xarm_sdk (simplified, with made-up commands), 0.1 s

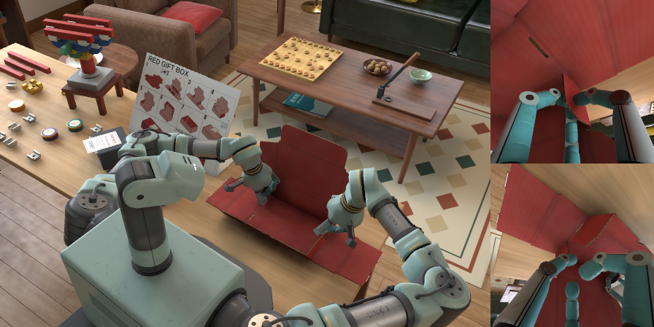R 534 -101 847, 13 29 -95, -18 95 26, 9, tips 0 0 147, 17 9 108, -16 9 108. L 579 154 781, 34 -8 -94, 2 100 -8, 0, tips 0 10 131, 6 -5 132, -4 -4 132. Base. Camera -249 -412 1806, 59 46 -67, 61 -79 0
right.set_servo_cartesian([533.5, -101.4, 847.5, 164.4, 10.1, -172.1])
right.set_gripper_position(56)
right.move_thumb(0.0, 0.1, 146.9)
right.move_index(16.7, 9.4, 108.5)
right.move_middle(-16.3, 9.5, 108.3)
left.set_servo_cartesian([578.8, 154.0, 781.4, -175.1, 19.7, -179.2])
left.set_gripper_position(1)
left.move_thumb(0.0, 10.4, 130.7)
left.move_index(6.0, -4.7, 131.7)
left.move_middle(-4.5, -4.5, 131.6)
base.move(0.0, 0.0, 0.0)

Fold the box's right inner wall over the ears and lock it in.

right.set_servo_cartesian([535.2, -152.8, 847.1, 164.3, 7.6, -177.6])
right.set_gripper_position(58)
right.move_thumb(0.0, -0.5, 147.2)
right.move_index(16.1, 9.1, 108.2)
right.move_middle(-15.8, 9.0, 108.2)
left.set_servo_cartesian([578.3, 153.9, 776.8, -175.2, 19.2, -179.4])
left.set_gripper_position(41)
left.move_thumb(0.0, -4.6, 120.0)
left.move_index(-12.2, 7.5, 112.8)
left.move_middle(14.0, 7.9, 112.9)
base.move(0.1, 0.0, 0.0)
